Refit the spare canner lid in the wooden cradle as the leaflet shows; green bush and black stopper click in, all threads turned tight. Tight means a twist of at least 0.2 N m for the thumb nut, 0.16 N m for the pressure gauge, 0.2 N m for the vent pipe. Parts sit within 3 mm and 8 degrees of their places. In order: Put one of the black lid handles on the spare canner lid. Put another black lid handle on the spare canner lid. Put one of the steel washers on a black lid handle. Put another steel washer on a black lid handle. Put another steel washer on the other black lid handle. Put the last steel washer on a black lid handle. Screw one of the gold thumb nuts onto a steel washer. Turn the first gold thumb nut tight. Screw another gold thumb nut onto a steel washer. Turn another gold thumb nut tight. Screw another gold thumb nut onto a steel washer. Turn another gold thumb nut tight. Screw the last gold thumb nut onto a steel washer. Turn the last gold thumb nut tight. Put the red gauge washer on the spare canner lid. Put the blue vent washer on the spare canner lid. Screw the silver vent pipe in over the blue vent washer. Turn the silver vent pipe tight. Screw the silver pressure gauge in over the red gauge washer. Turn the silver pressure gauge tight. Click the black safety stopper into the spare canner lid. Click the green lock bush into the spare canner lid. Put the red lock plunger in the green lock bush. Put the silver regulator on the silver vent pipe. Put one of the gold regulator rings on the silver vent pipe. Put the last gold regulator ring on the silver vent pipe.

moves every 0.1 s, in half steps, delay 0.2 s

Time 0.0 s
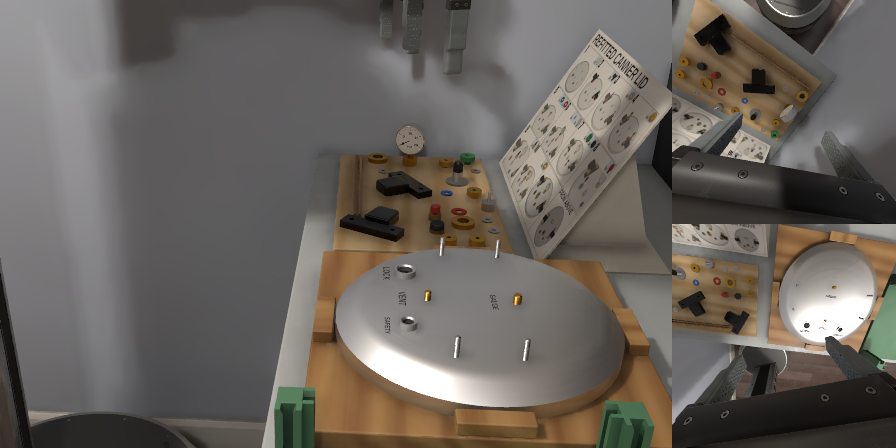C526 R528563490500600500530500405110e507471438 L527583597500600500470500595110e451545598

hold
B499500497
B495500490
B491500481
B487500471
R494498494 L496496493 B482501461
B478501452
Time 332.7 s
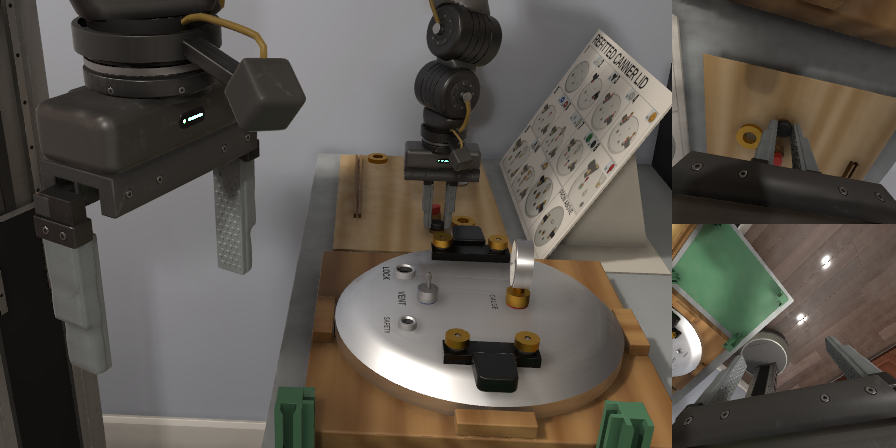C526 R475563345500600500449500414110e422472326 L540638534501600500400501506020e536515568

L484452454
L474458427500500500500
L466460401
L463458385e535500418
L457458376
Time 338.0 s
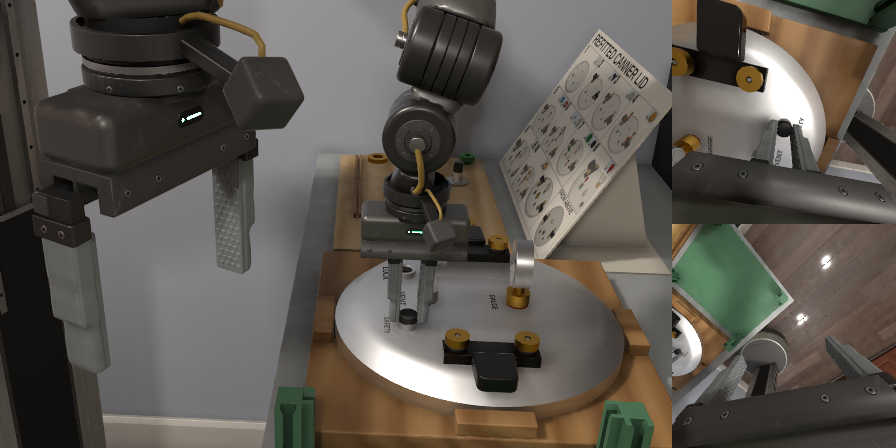C526 R475563346500600500449500414110e422471326 L520623440500600500400500506019e535520489

L500522500
L499522498500500500500
hold
hold
hold
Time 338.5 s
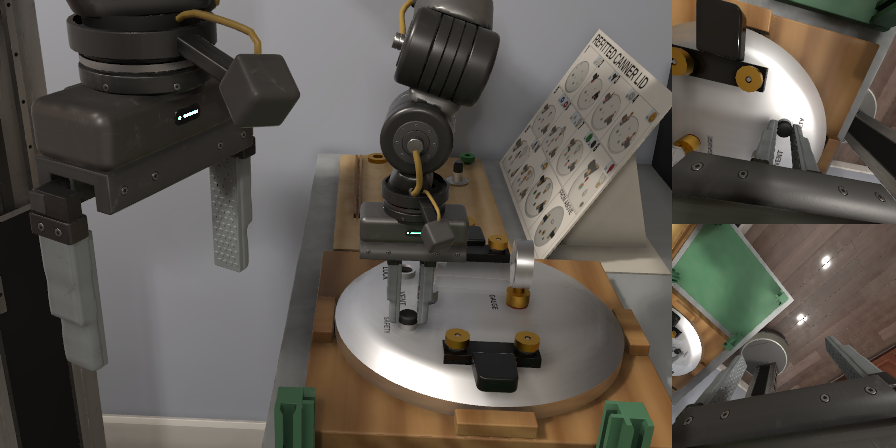C526 R474563346500600500449500414110e422472326 L520623440501600500400501506019e534520488

L500516500
L500510500
L500506500
L499500498
L499498498
L499496498
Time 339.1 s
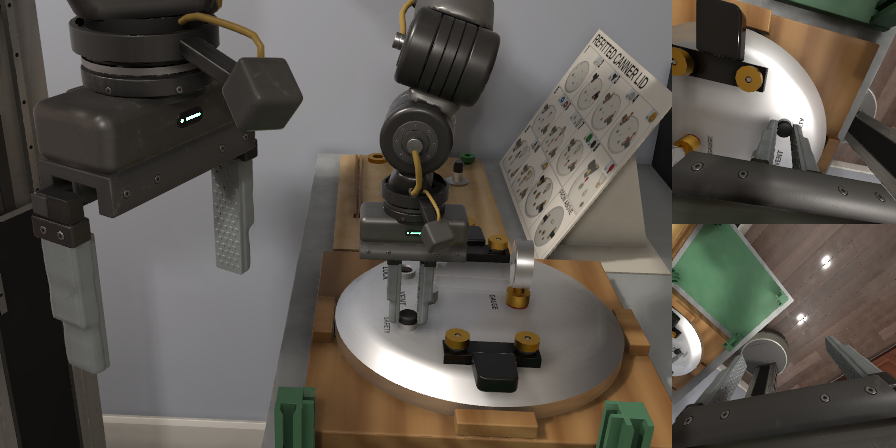C526 R475563345500600500449500414110e422472326 L520623440501600500400501506020e535520489

hold
hold
L500500500500500500500
hold
hold
hold
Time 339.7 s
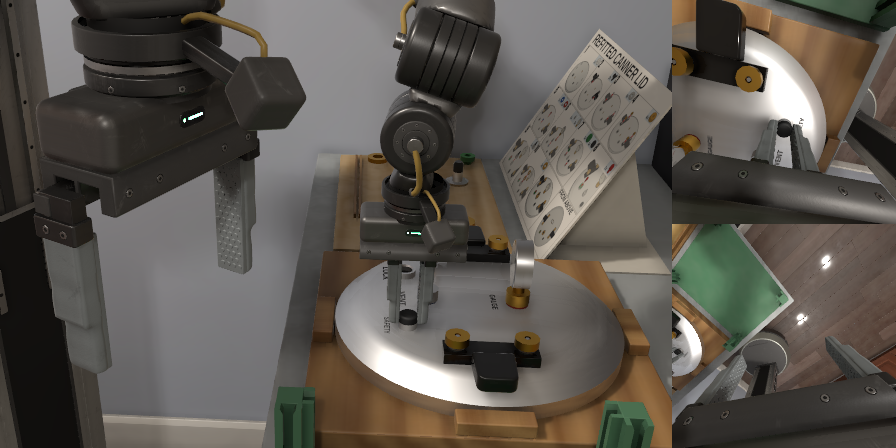C526 R475563345500600500449500414110e422471326 L520623440501600500400501506020e535520489

L500500500500500500512
hold
hold
hold
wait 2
L498494501
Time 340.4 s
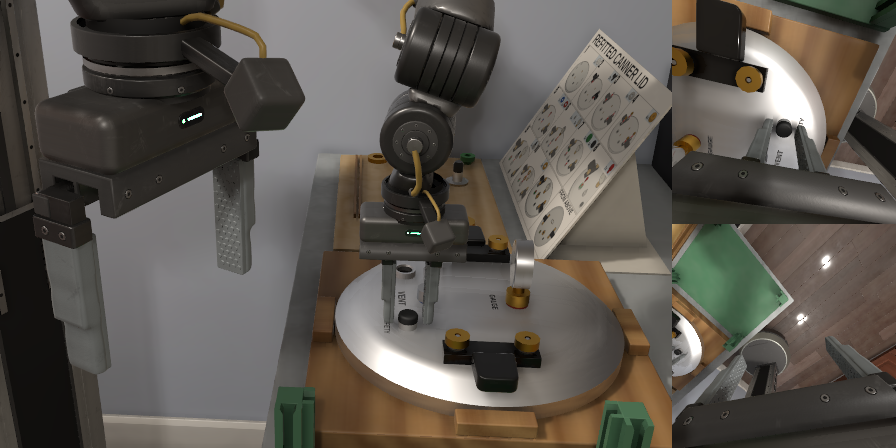C526 R475563345500600500449500414110e422471326 L520623440501600500400501506032e535520489

L498484501
L501468502
L503456510
L507452526500500500508
L514466557
L523480589
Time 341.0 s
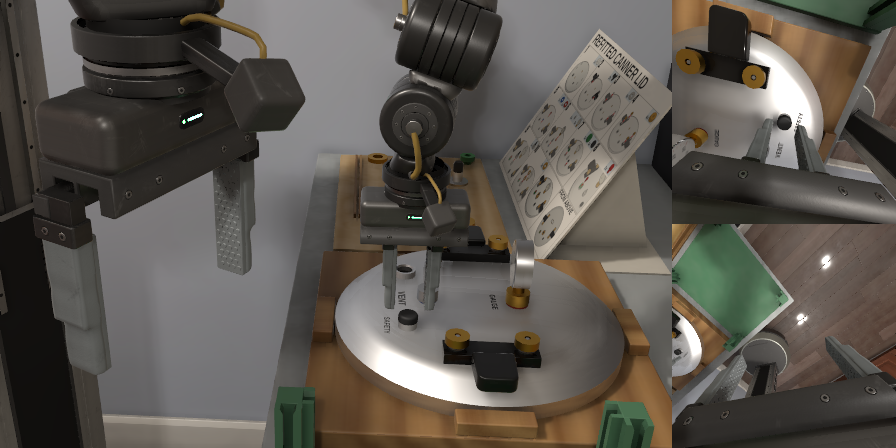C526 R475563345500600500449500414110e422471326 L520616441501600500400501506032e538515491

L528494616
L533498632
L534500636
L534500641
L533500639
